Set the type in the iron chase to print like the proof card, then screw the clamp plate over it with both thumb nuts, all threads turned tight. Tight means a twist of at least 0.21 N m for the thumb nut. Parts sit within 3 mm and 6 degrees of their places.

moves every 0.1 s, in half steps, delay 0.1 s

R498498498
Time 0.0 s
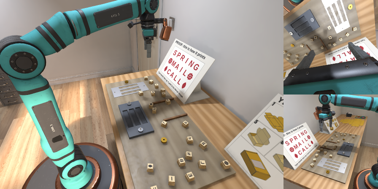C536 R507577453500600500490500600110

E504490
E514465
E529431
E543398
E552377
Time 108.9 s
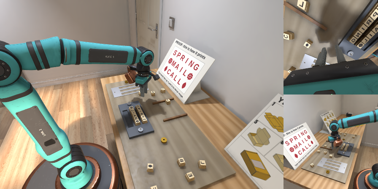C536 R504633436500600500464500407029

R573512594500404500500
R547510561502436500500
R525506532502464500500
hold
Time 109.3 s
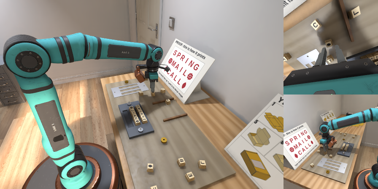C536 R515635450499600499513499401029

hold
hold
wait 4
R499496496
hold
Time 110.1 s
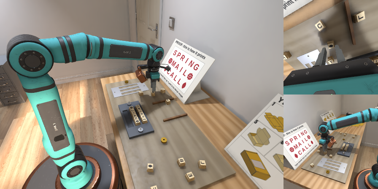C536 R516635451500600500518500402029

hold
R496506497
R496516497
R496528497
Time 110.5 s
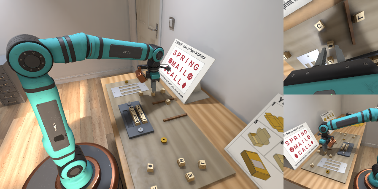C536 R516635451500600500518500402029

R498532498500498500500
R498530498
R498524498
hold
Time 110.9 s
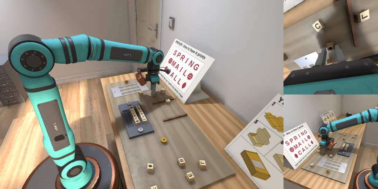C536 R516640451499600500518500402029

R498506498
hold
hold
R498498498500500498486
hold
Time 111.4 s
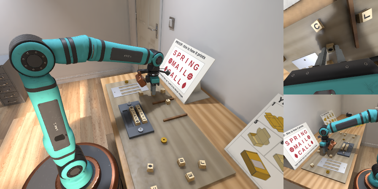C536 R516642451499600500518500402029

hold
R498496500500500500500
hold
R498498500500500500494
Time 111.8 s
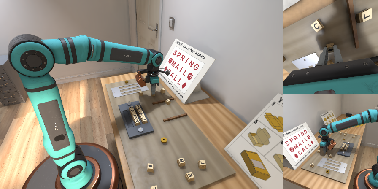C536 R516642451500600500518500402019

R498498498
hold
hold
R498484498
R498470498
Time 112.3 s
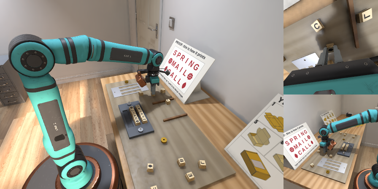C536 R516642451500600500518500402019

R497446495500502500500
R494430489500506500500
R484428466500520500500
R471438438500538500500
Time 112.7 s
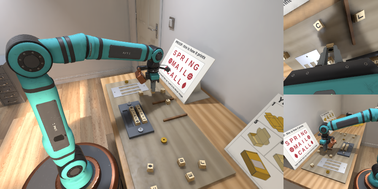C536 R515635450500600500517500401019

R452458397500560500500
R436476364500578500500
R425488340500594500500
R419496328500602500500
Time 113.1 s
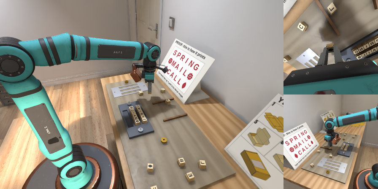C536 R509629436500600500487500401019

R416498323500606500500
R415502322498606501500
R417506325498604501500
R419512329498602501500
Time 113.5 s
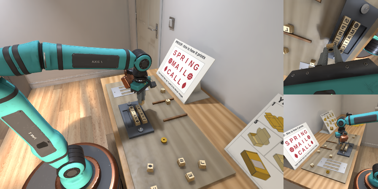C536 R497628409500600501437501422019

R429516353497590500500
R441518379497574500500
R460516418497550501500
R476514450
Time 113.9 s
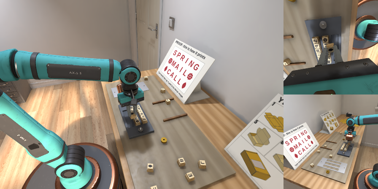C536 R486631387500600501409500459019

R488508476498514499500
hold
hold
R498498499500500500500
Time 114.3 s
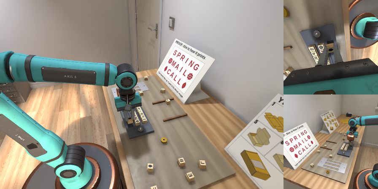C536 R484633383500600500406500467019

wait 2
R498506499
R498514499
R497524501
R497530501
R498532499
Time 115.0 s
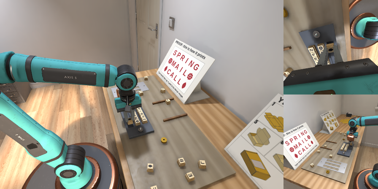C536 R484634383500600500406500467019

R498530499
R501522498
R500516500
R498512499
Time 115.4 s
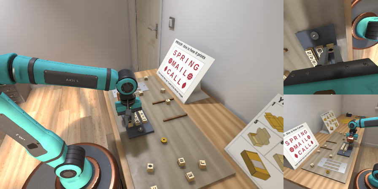C536 R484639383500600500406500467019

R498508499
hold
hold
hold
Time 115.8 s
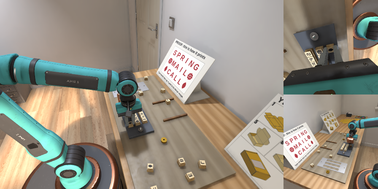C536 R484641383500600500406500467019

hold
R498500499500500500514
R498500499500500500507
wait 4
R498496499
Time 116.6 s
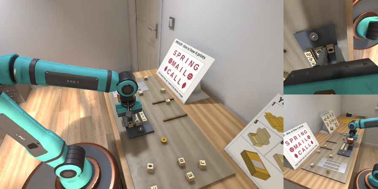C536 R484641383500600500406500467026

R498488499
R498476499
R502462505
R507452515500498500503
R523454538
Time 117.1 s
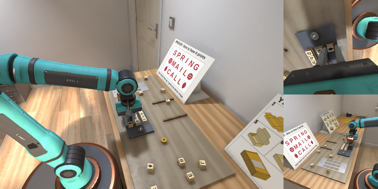C536 R484638383500600500406500467026

R539464565500494500500
R562478599500492500500
R580490627500488500500
R596496649500488500500
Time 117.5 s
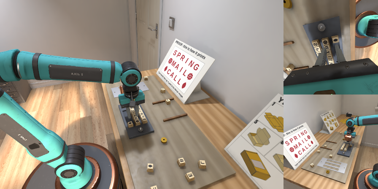C536 R489633390500600500406500465029

R602498662500486500500
R604500668500486500500
R605500671503486499500
R605500671503486499500
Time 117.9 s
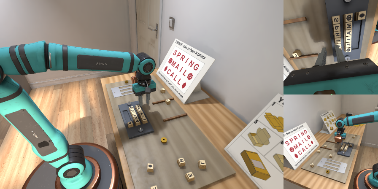C536 R504632413499600499409499459029

R605500670503486499500
R602504663503486499500
R597508652503486499500
R582510629503488499500
